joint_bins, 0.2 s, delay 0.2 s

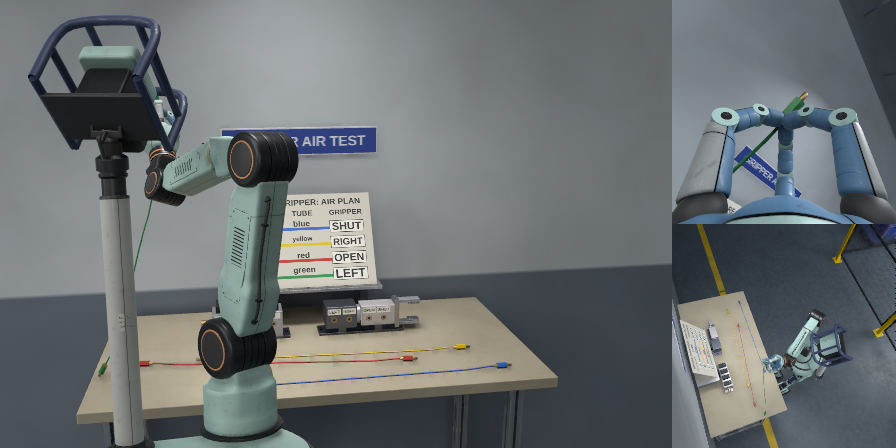R joints -32 -22 126 18 -67 33, 407 146 692, 77 8 64, -22 -90 37, 1, tips 0 -8 134, 6 4 130, -8 7 134. Torso joints 233. Base. Camera -1301 69 804, 95 -20 -24, -21 -98 0

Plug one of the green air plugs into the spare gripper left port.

138 131 136 152 126 119 0 128 128 128 128 128 128 128 128 128 128 128 128 128
